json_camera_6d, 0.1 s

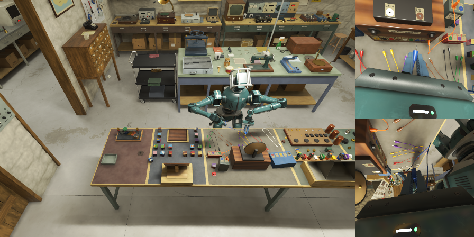R 473 58 1895, 67 34 66, -34 -65 68, 11. L 699 140 1930, -16 97 15, -97 -18 14, 11. Base. Camera 2500, -2 -71 -71
{"right": {"position": [0.473, 0.058, 1.895], "rotation": [-0.655, 0.684, 0.321, -0.340, -0.647, 0.683], "gripper": 0.011}, "left": {"position": [0.699, 0.140, 1.930], "rotation": [-0.164, 0.126, -0.978, -0.973, -0.185, 0.140], "gripper": 0.011}, "base": [0.000, 0.000, 0.000]}

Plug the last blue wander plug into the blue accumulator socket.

{"right": {"position": [0.441, 0.055, 1.883], "rotation": [-0.656, 0.684, 0.320, -0.344, -0.648, 0.680], "gripper": 0.000}, "left": {"position": [0.680, 0.190, 1.962], "rotation": [-0.106, 0.148, -0.983, -0.990, -0.106, 0.091], "gripper": 0.001}, "base": [0.000, 0.000, 0.000]}
